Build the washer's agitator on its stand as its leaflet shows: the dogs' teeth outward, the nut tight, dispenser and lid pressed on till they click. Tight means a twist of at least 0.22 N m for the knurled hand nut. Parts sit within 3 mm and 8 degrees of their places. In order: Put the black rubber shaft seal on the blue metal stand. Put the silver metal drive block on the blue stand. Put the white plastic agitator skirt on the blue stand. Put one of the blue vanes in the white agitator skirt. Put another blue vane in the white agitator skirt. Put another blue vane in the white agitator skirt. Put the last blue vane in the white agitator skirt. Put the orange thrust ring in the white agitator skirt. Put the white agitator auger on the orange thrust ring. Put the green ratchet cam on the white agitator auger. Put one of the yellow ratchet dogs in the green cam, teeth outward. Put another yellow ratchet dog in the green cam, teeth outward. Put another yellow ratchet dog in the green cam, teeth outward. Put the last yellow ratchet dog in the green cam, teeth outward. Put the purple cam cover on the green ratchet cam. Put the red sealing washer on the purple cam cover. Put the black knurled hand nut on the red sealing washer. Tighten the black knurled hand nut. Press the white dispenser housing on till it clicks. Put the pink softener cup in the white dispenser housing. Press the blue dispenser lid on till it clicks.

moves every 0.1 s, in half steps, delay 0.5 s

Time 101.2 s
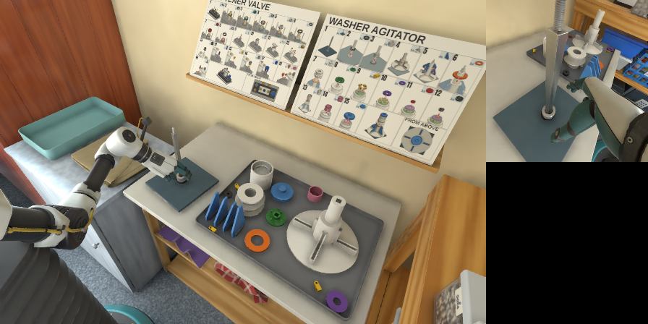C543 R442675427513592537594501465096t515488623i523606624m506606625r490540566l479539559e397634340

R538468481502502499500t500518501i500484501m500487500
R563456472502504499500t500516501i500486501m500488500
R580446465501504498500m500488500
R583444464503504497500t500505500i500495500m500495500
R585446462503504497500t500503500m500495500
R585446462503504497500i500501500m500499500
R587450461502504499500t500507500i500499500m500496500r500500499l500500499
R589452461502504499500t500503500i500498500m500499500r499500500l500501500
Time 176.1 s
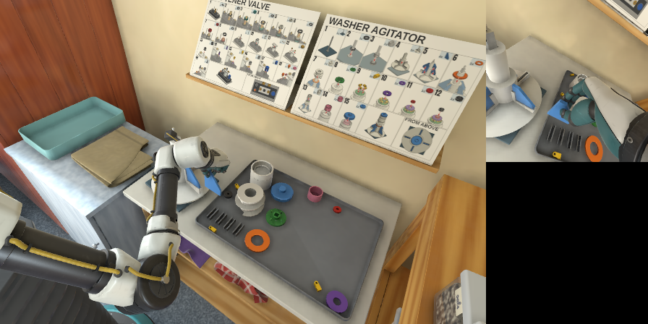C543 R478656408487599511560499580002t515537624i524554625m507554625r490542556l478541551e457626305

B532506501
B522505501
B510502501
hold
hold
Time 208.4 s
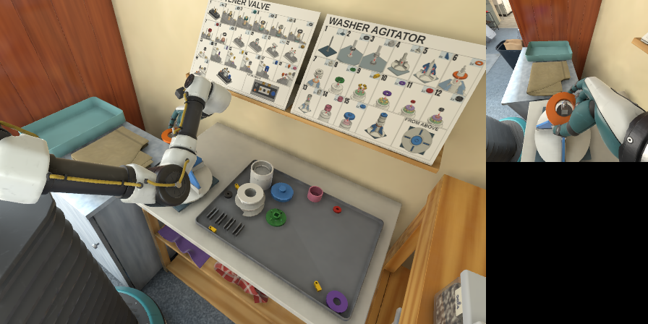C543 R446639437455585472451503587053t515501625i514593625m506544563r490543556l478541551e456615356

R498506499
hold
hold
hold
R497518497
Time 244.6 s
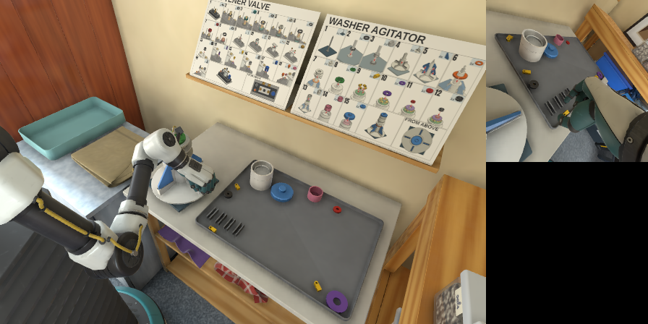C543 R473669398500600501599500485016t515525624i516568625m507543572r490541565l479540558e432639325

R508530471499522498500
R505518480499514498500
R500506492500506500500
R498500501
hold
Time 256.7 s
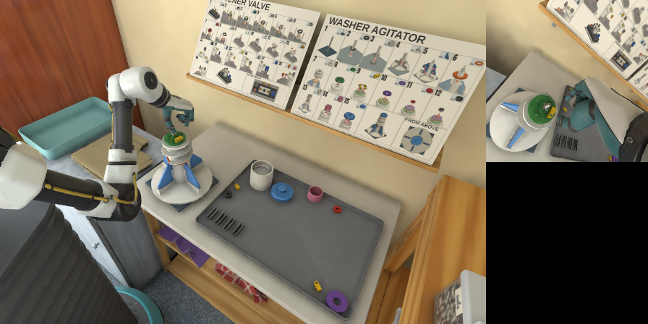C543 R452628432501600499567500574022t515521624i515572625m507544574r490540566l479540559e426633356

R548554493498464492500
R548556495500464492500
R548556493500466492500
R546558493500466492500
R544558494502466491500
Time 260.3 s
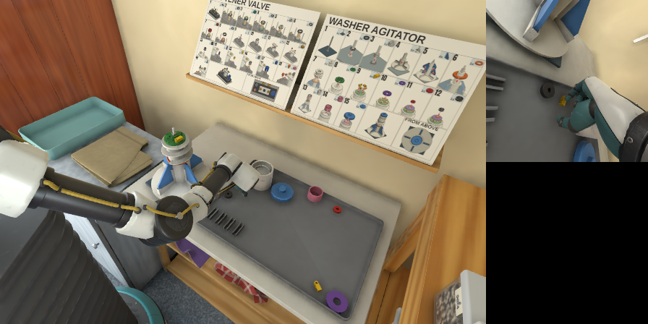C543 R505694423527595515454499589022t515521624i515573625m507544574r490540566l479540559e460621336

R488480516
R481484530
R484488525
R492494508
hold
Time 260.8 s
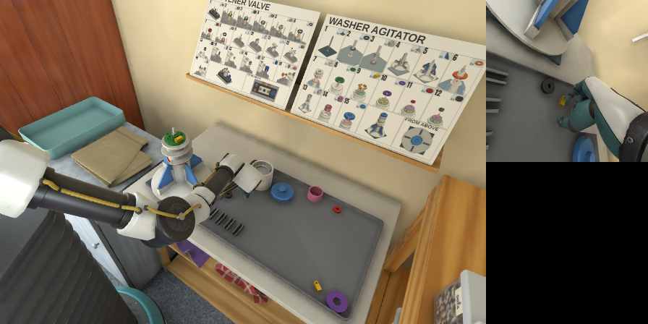C543 R507693422527595515454500589022t515521624i515573625m507544574r490540566l479540559e461620335

R498496499
R498498499
R498506501499498498500
R497514503
R494518502500498500500
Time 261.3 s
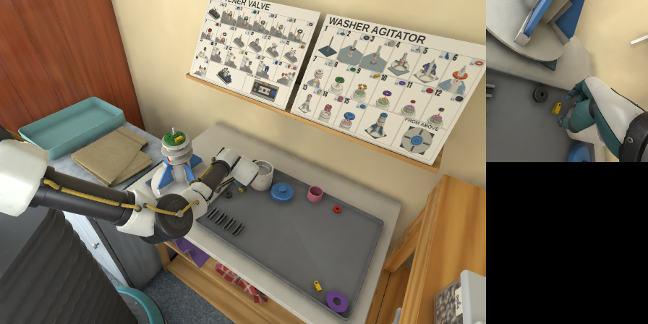C543 R504691426527595514454500589022t515521624i515573625m507544574r490540566l479540559e460620337

R496516499
R498510499
R498504499
R498500499
hold
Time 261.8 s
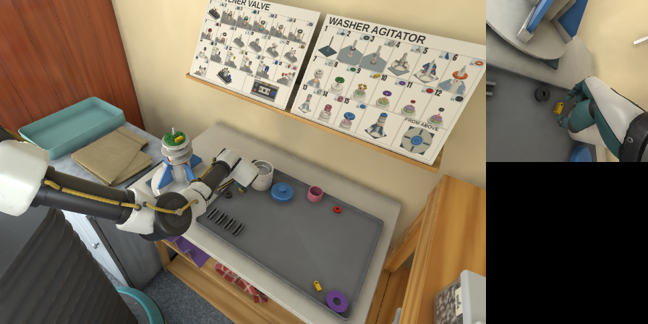C543 R504693427528595515453500588022t515521624i515573625m507544574r490540566l479540559e459621339

hold
Rt500505500i500496500
hold
Ri500496500
Rt500504500i500496500
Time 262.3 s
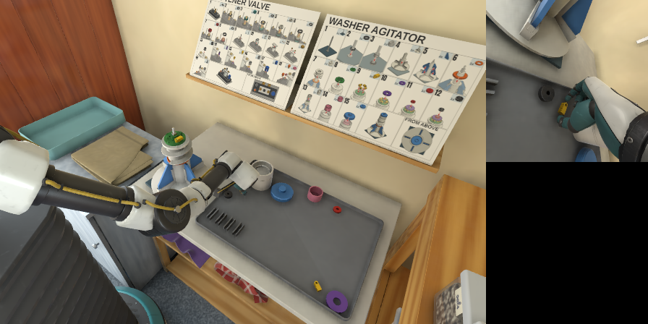C543 R504696427528595515453500588022t515521624i515573625m507544574r490540566l479540559e457621342

Rt500503500i500496500
Rt500503500i500496500
Rt500501500i500498500
Rt501506499i501494499m500500498r500500498l500500499
Rt501509497i501491497m500500497r500500497l500500497
R498490499m500500497
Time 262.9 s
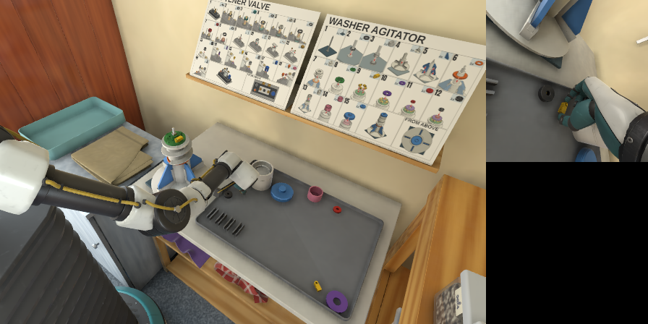C543 R504696427527595515453500588015t515526624i515569625m507544574r490540566l479540559e457621342

R498482499t501511497i501490497m500500497r500500497
R498470499m500500497r500500497l501501498
R498464499m500500497l501501498
R498458499m500500497r500500497l501501498
R498458499m500500497l500500498
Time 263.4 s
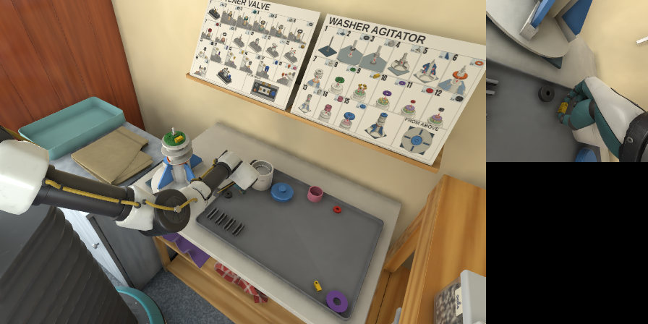C543 R504696427527595515453500588013t515528624i515566625m507544573r490540564l479540558e457621342

R498470499t500510498m500500497r500501497l500500498
hold
Rm500500497r500501498l500501498
hold
R495494497500502500500
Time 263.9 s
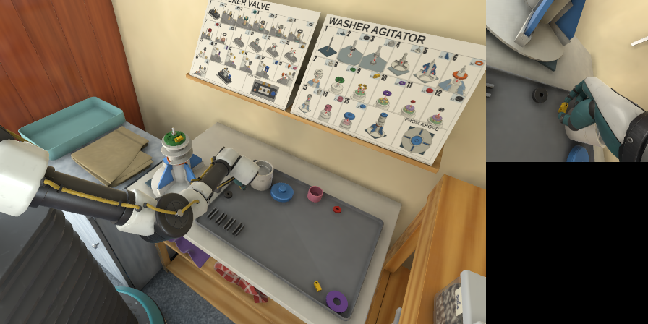C543 R504690427528595515453500588012t515528624i515566625m507544568r490540560l479541554e460620337

R483478492500508500500m500501499r499501499
R469460486500516500500
R452438484498524499500
R439424488498530501500r500502499
R433414498500534500500
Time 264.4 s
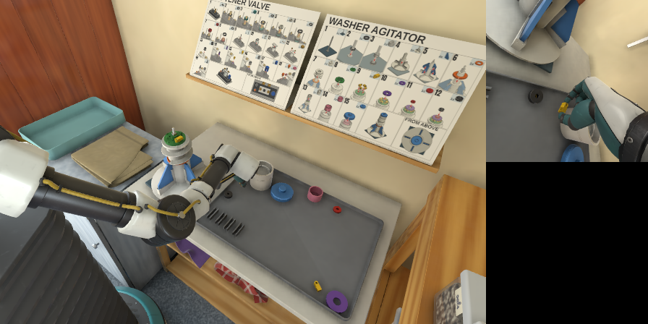C543 R504686427528595515453500588012t515528624i515566625m507544564r490541557l478541552e461619335

R433412506500536500500
R434414516498536501500
R434416523498536501500
R436416530498536501500
R435416535498536501500
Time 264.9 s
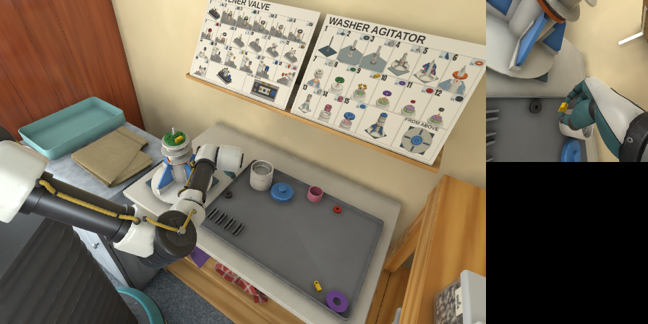C543 R495675424530595509468501595012t515528624i515566625m507545563r490542556l478542551e464619323

R435418541498536501500
R435422543498534501500
R432424546498534501500
R428430547496534499500
R419438545496534499500
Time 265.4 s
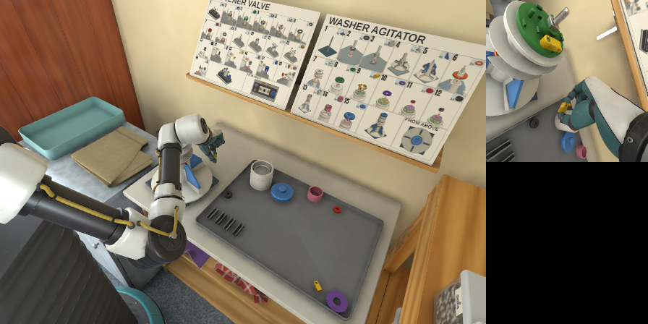C543 R478652428531595499501501600012t515528624i515566625m507545563r490543556l478542551e455626328

R411450539498534501500
R413480516498534501500
R423512490498530499500
R449534481498520499500
R475538486500510500500
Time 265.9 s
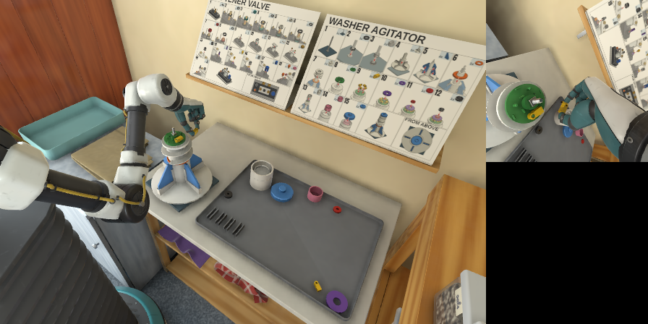C543 R461632439528595489533501594012t515528624i515566625m507545563r490543556l478542551e425632360

R494524493
hold
hold
hold
R496502499500506500500
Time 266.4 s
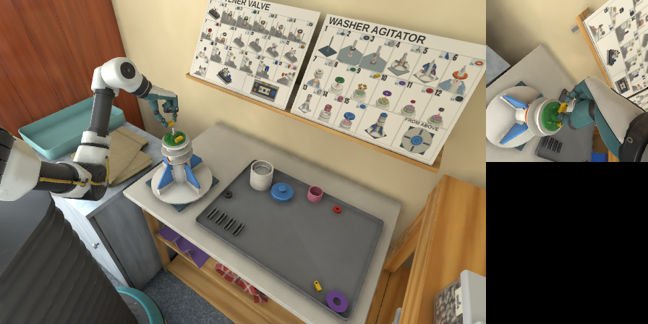C543 R441630441524595480558503581012t515528624i515566625m507545563r490543556l478542551e399629370

R496506499500510500500
R496506499499508498500
R498504499
R498504499
R499504498
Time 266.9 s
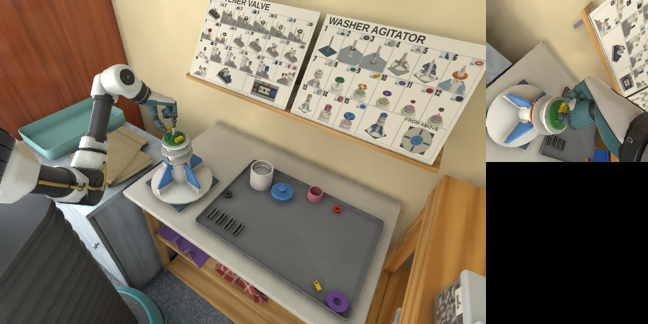C543 R440634441523595480559503581012t515528624i515566625m507545563r490543556l478542551e398630368

R499502496
R497502497
R498502499
R498502499
R498500499
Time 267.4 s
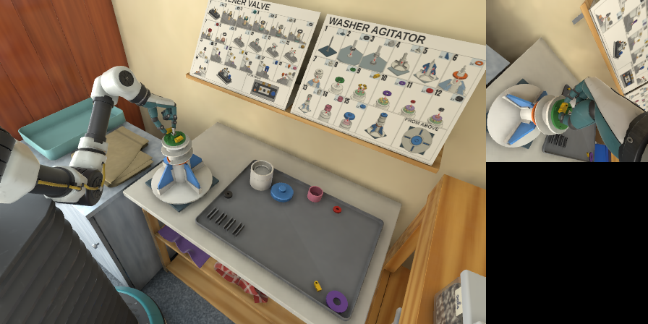C543 R440636441523595478563503577012t515528624i515566625m507545563r490543556l478542551e397630367

hold
hold
R498498499
R498500499
R498502499
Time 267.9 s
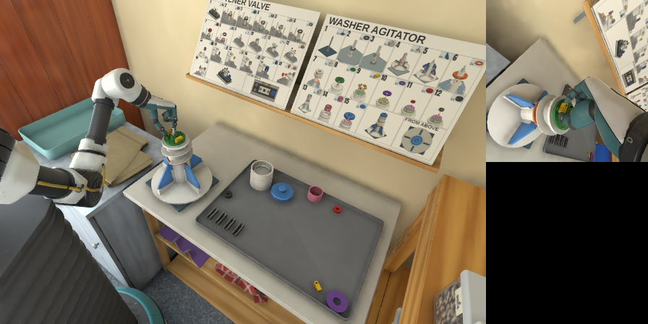C543 R440638441523595478563503577012t515528624i515566625m507545563r490543556l478542551e397631367

R498502499
hold
hold
Rt501505499i501495499
Rt500499500i500499500
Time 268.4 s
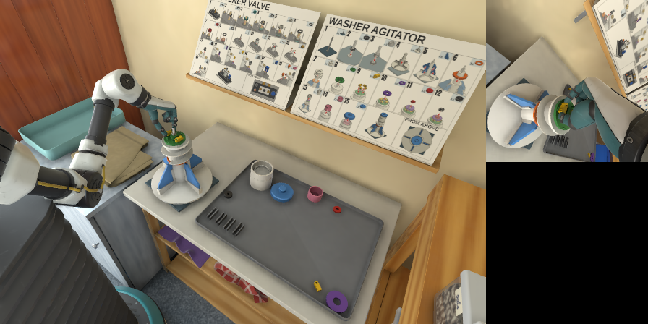C543 R440638441523595478563503577012t515528624i515566625m507545563r490543556l478542551e397631366

Rt500498500i500502500
Rt500496500i500504500
Ri500504500
hold
Ri500503500
hold
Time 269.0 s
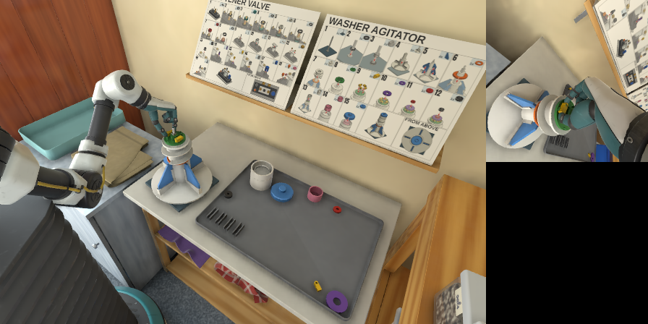C543 R440639441523595478563502577013t514527624i515566625m507545563r490543556l478542551e397631366

R499490498
R499480498
R498456499t500498500m500499503r500499502l500499501
R498428499m500499507r500497503l500499504
R498430499t501498500m499498507r500499505l500499503
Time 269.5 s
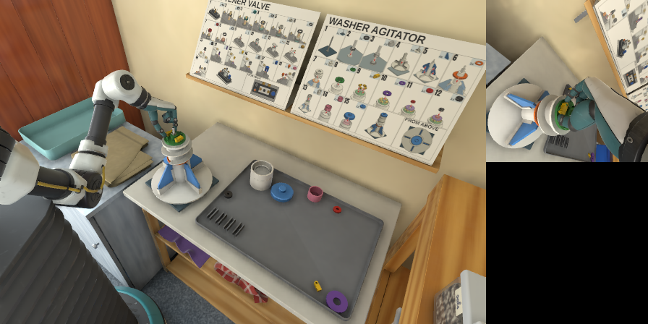C543 R440639441523595478563503577019t514524624i515570625m507545563r490543556l478542551e397631366

R498462499i500500501m499499507r500499503l501499505
R497488497500500500500m499500505r500501505l500500503
Rm500500502r500499505l500500503
Rm500501502r500499505l500500502
B500498503
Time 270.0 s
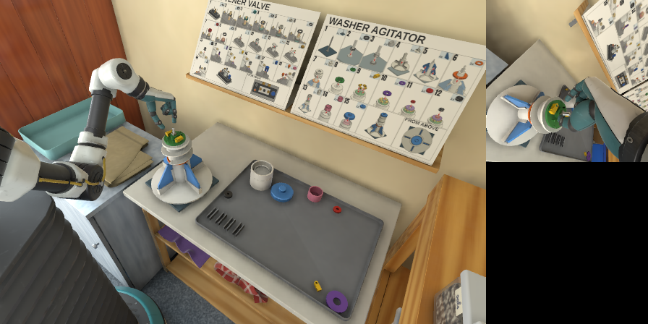C543 R440628441523595479563502577021t514522624i515572625m507544567r490541558l478541553e397628370

B500494511
Rl501499501 B499487523
B498480536
B498474547
B499469556
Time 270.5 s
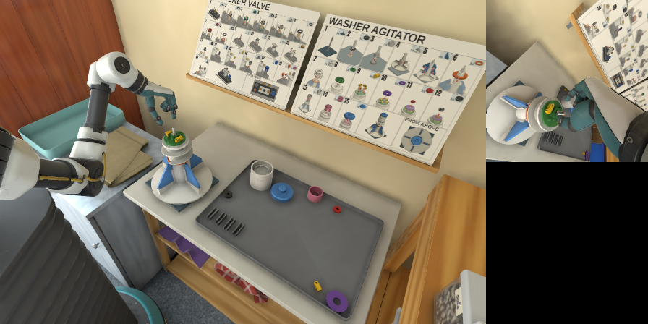C543 R440626441523595479563502578021t515522624i515572626m506543573r490540565l478540558e397627372

B499465563
B499461570
B499459574
B499458576
B499458576
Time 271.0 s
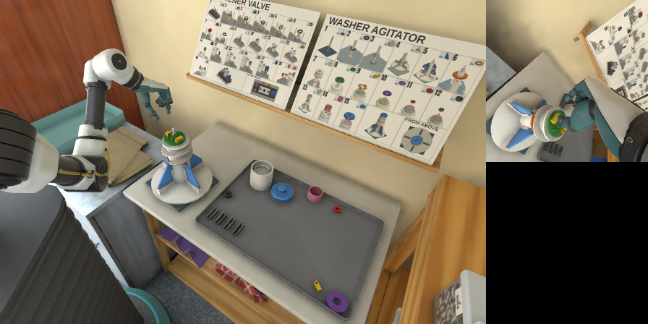C543 R434626449525595482553502585021t515522624i515572626m506544574r490540566l479539559e400627375

B499459574
B498462570
B498465563
B499470555
B499475545
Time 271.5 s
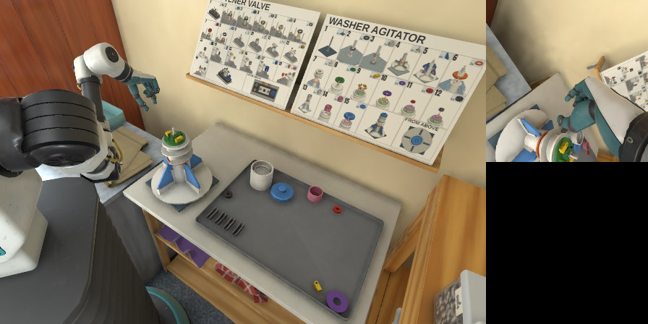C543 R419626464529595489528503596021t515522624i515572626m506544574r490540566l479539559e406627384

B499482533
B499488522
B499495510
hold
hold
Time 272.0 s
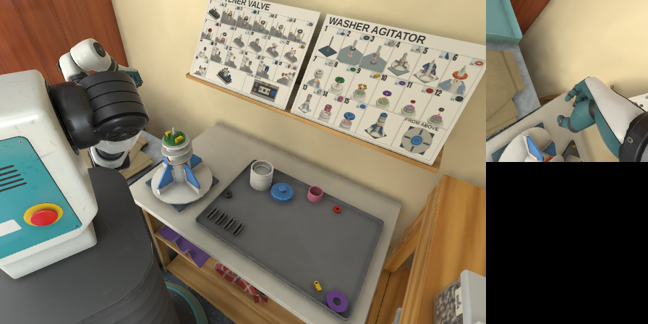C543 R402626474531595496504503600021t515522624i515572626m506544574r490540566l479539559e408627393

hold
hold
R525500501t500499500i500501499
R549500503
R574502506499502498500i500501500
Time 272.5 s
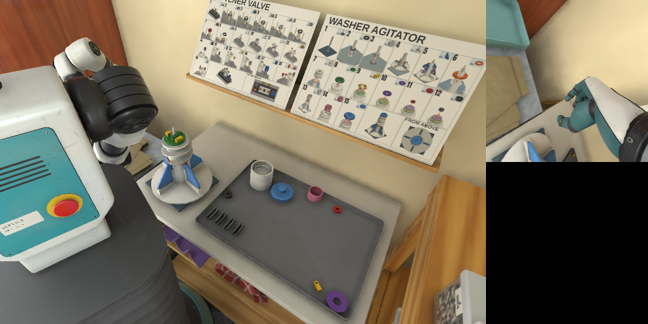C543 R397626475531595498499502600021t515522624i515572626m506544574r490540566l479539559e408627395

R591502508
R597504506499504498500
R599506506499506498500
R597510504498510499500
R596514502498514499500
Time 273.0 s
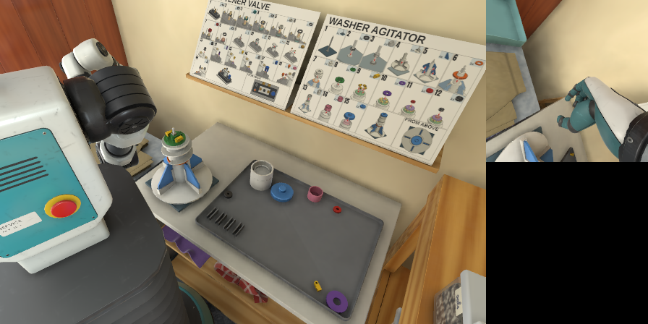C543 R404627476531595498499503600022t515521624i515573625m506544574r490540566l479539559e413628397

R595522497499518498500
R592530493499524498500
R588538488498530499500
R583542485498534499500
R579544484498534499500
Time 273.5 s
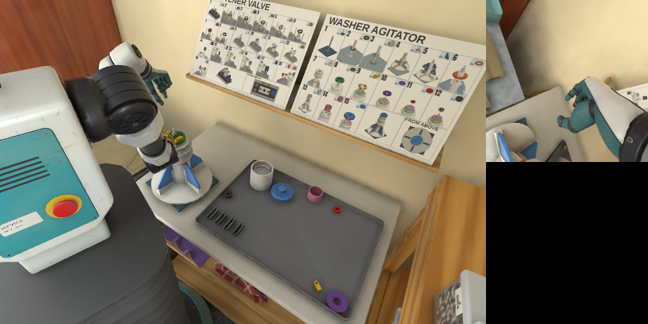C543 R431630478532594494505504600023t515521624i515574626m506544574r490540566l479539559e440632403

R574544483498534499500
R574546483498534499500
R572546484498534501500
R569546485498536501500
R564548484498536501500
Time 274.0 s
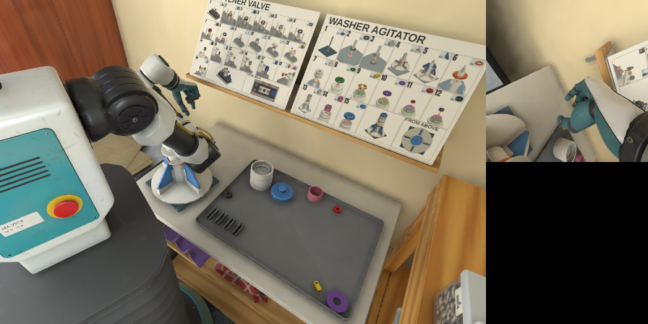C543 R453639476531594486528505596023t515521624i515574626m506544574r490540566l479539559e471629401

R558550484498536501500
R554550485498534499500
R550550484498534499500
R548550485498534501500
R550552484498534501500
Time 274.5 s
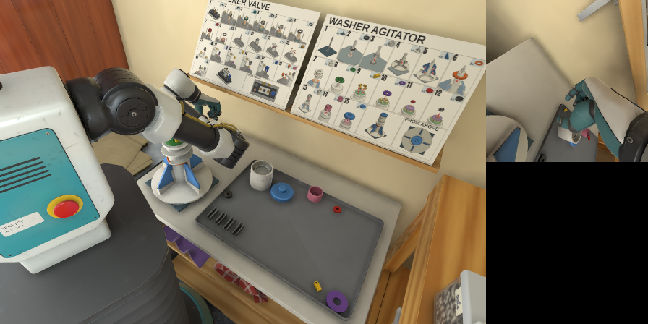C543 R475653471524593473559508580023t515521624i515574626m506544574r490540566l479539559e492619398

R550552486498536501500
R550552486500536500500
R552550486500534500500
R557552488498532501500
R566548492496528499500
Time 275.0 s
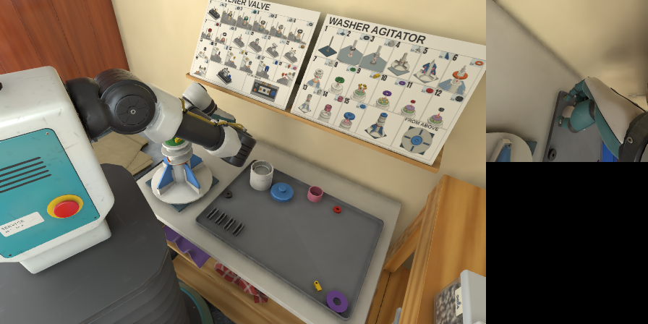C543 R489668467513593465582510557023t515521624i515574626m506544574r490540566l479539559e497616396

R575532492494518502500
R576512489494506502500
R565498488494500502500
R547496489496498501500
R525494493
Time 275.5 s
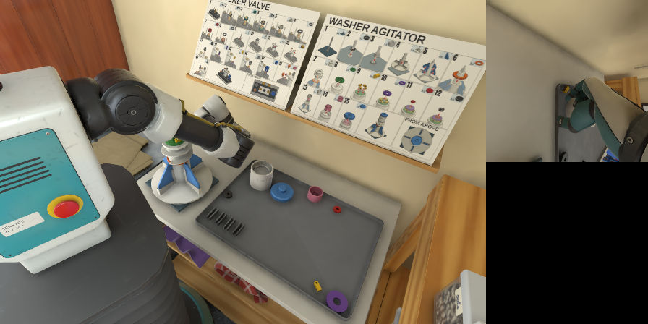C543 R504683464501592461595511528023t515521624i515574626m506544574r490540566l479539559e496617396

hold
R498496499
hold
R498500499
R496514501499500502500
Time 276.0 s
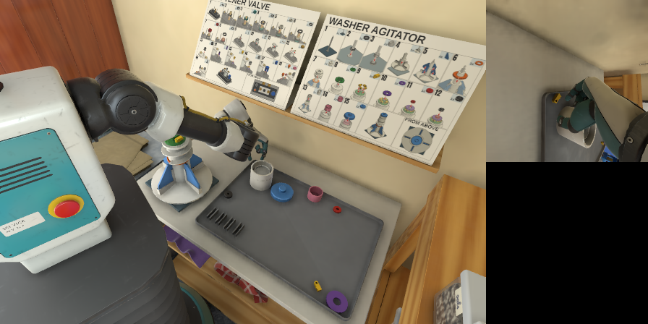C543 R520686461497590456596514523023t515521624i515574626m506544574r490540566l479539559e499613398

R492530502497500503500
R492528500
R493518498
R498508499
R497502497
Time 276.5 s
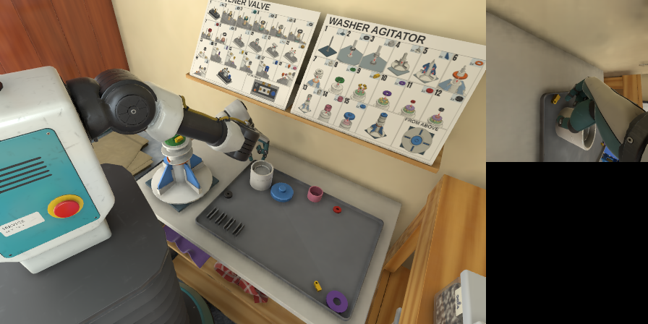C543 R521687461497590456596514523023t515521624i515574626m506544574r490540566l479539559e499613398

R493502490
R487502483
R484500480
R483500478
R483500478i501499500
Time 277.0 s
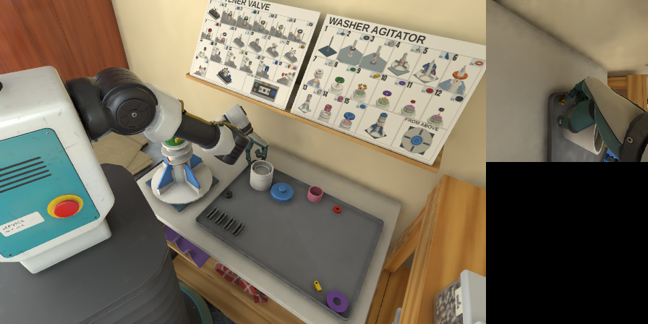C543 R520693462496589455596515523023t515521624i515573625m506544574r490540566l479539559e492618400

R484500480
R490500486
hold
R496494495i500499500
R499486496
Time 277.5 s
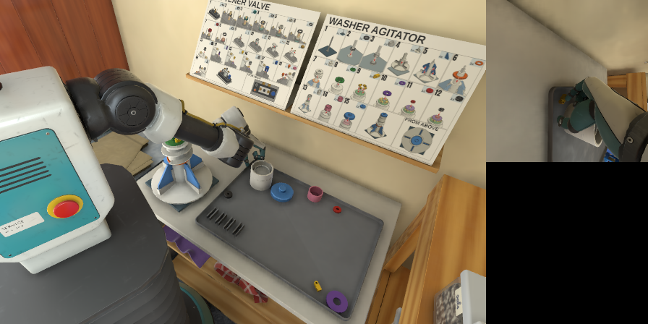C543 R517693459497589455596515523023t515521624i515574625m506544574r490540566l479539559e495617397

R508486500502506493500
R517488501504512484500
R519492501503514481500
R519494503502512479500i500501500
R511496501503508487500
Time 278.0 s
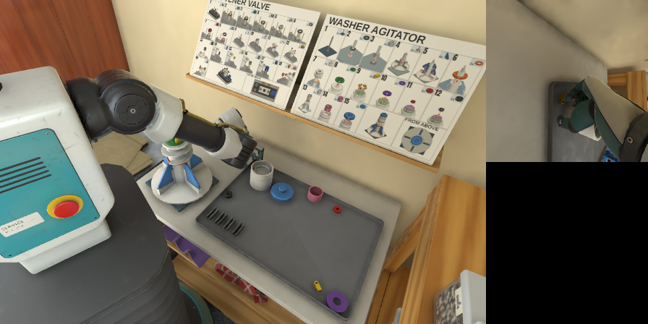C543 R516692456496589455596515523023t515521624i515573625m506544574r490540566l479539559e498617394

hold
hold
Ri500499500
R498498499
R498508499499498498500
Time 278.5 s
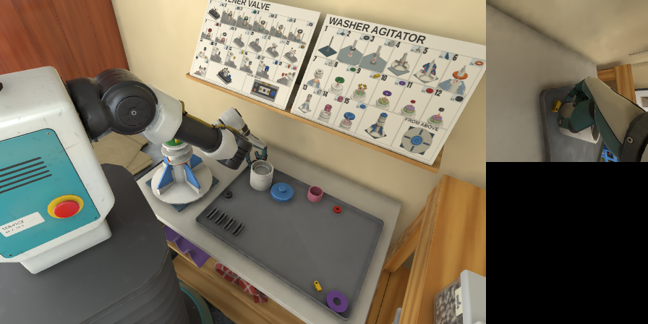C543 R520691457504590457599502514023t515521624i515573625m506544574r490540566l479539559e494619396

R500516500
R500518500500498500500
R498516499
R497512497
R498506499
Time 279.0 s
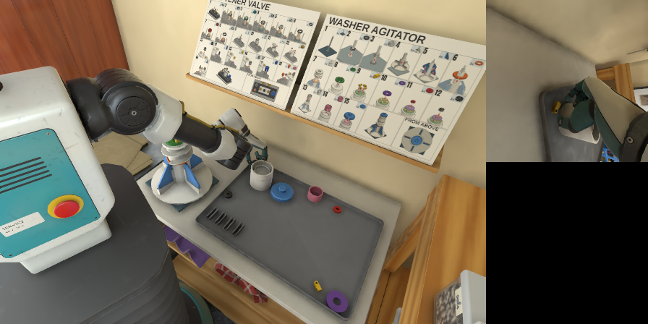C543 R521691457505591458599500513023t515521624i515573625m506544574r490540566l479539559e494619396

hold
hold
hold
Rt500504500i499496500
hold
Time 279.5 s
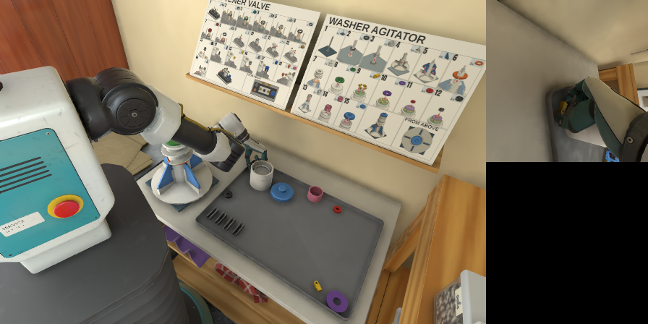C543 R521696457506590458599500514023t515521624i515573625m506544574r490540566l479539559e489622397

Rt500504500i500495500
Rt500504500i500495500
Ri500495500
Rt500503500i500495500
Rt500501500i500497499
Rt500505499i501494498m500500499r500500498l500500499
Rt501510497i502490497m500500497r500500497l500500497
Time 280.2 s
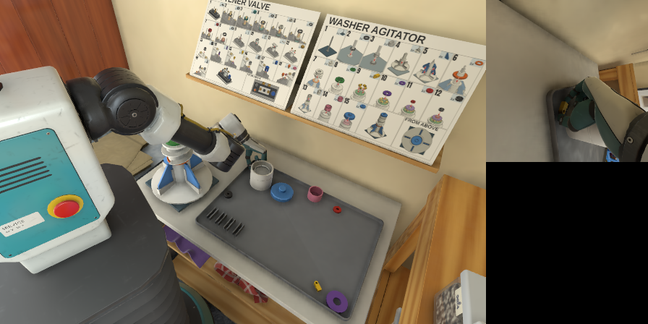C543 R521696457506590458599500514017t515525624i515569625m506544574r490540566l479539559e489622397

Rl501500497
R498494499t501510498i501491498m500500497r500500497
R498486499t500508498i500492498m500500497r500500497l501501498
R499476498t500505499i500495499m500500497l500500498
R499468498t500504499i500496499m500500497r500500497l500501498
R498462501r500501498
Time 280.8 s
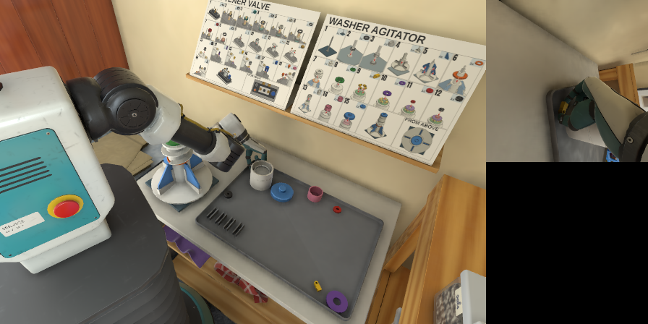C543 R521696457506590458599500514013t515526624i515565625m506544573r490540565l479539558e489622397

R498458499
R499462498r500502500
hold
R498492499
hold
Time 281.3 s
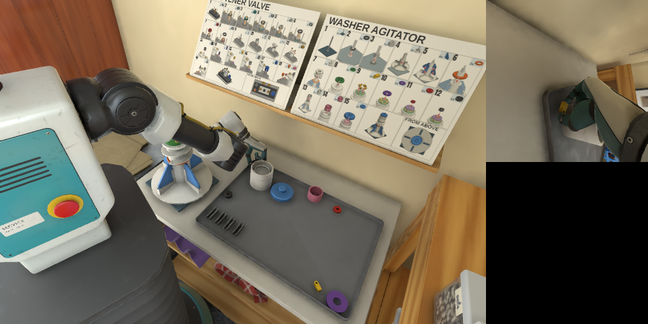C543 R521693457506590458599500514013t515526624i515565625m506544568r490540561l479540554e492620396

hold
hold
hold
R498496501
hold
